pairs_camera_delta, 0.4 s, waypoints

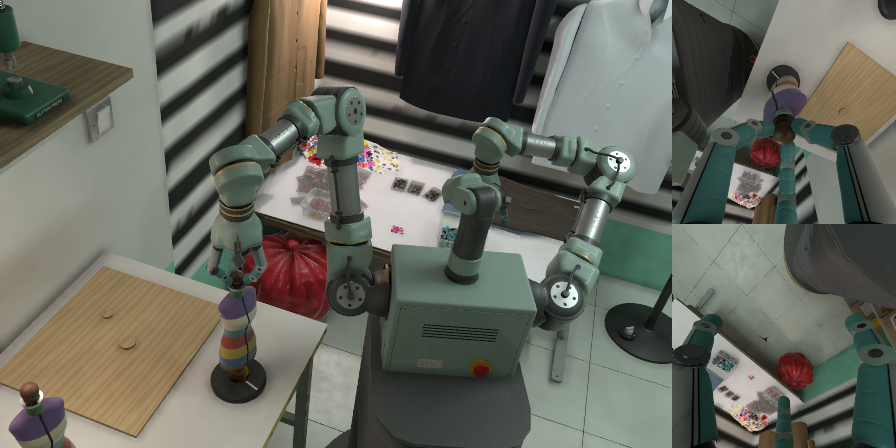R 345 -14 1717, -8 78 62, -100 -8 -3, 142, tips 0 -82 147, 71 41 147, -71 41 147. L -186 96 1276, -9 78 62, -79 33 -52, 23, tips 0 18 145, 13 -13 145, -20 -6 146. Base. Camera 1191, 8 -78 -62

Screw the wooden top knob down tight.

R: position x=-1 y=+0 z=+0 rotation rx=+0.1 ry=+0.0 rz=+0.0 | L: position x=-1 y=+3 z=+3 rotation rx=+0.0 ry=+0.3 rz=+0.0 grip=+14 thumb thumb_x=+0 thumb_y=+10 thumb_z=+1 index index_x=+10 index_y=-3 index_z=+1 middle middle_x=-6 middle_y=-7 middle_z=+0 | base forward=+0 left=+0 turn_left=+0.0
